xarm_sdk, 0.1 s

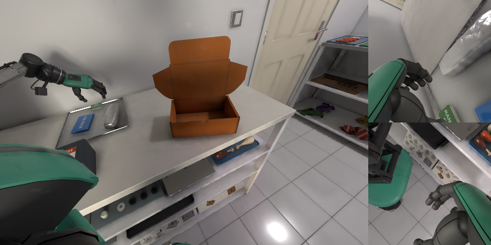R 348 -292 895, -36 -30 -88, 20 90 -39, 60, tips 15 9 124, 24 85 125, 6 85 125, -9 41 66, -22 39 59. L 387 726 983, 23 31 -92, -80 60 0, 67, tips 15 -6 124, 21 -87 125, 4 -88 125, -13 -88 121, -27 -86 110. Base. Head 32 33. Camera 144 47 1275, 62 44 -65, 52 -85 -8
right.set_servo_cartesian([348.0, -292.3, 895.5, -156.4, -15.6, 160.8])
right.set_gripper_position(532)
right.move_thumb(15.2, 9.4, 124.4)
right.move_index(23.5, 84.5, 125.3)
right.move_middle(6.1, 84.6, 125.3)
right.move_ring(-9.5, 40.5, 66.0)
right.move_little(-21.5, 39.3, 59.2)
left.set_servo_cartesian([386.8, 726.1, 983.4, 179.9, 22.5, -127.0])
left.set_gripper_position(592)
left.move_thumb(14.9, -5.8, 124.4)
left.move_index(20.8, -87.4, 125.4)
left.move_middle(3.6, -87.9, 125.1)
left.move_ring(-12.9, -87.7, 121.4)
left.move_little(-26.7, -86.2, 110.0)
base.move(0.0, 0.0, 0.0)
head.move(31.5, 33.2)

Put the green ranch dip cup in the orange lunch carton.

right.set_servo_cartesian([347.8, -292.5, 895.2, -156.4, -15.6, 160.8])
right.set_gripper_position(534)
right.move_thumb(15.3, 9.5, 124.4)
right.move_index(23.3, 85.2, 125.2)
right.move_middle(6.1, 85.0, 125.9)
right.move_ring(-9.5, 40.6, 66.2)
right.move_little(-21.4, 39.3, 59.3)
left.set_servo_cartesian([386.8, 747.6, 980.1, 179.9, 24.4, -125.4])
left.move_thumb(15.0, -6.0, 124.4)
left.move_index(20.7, -87.6, 125.4)
left.move_middle(3.6, -88.1, 125.1)
left.move_ring(-12.8, -87.9, 121.4)
left.move_little(-27.6, -90.0, 108.5)
head.move(31.4, 33.3)
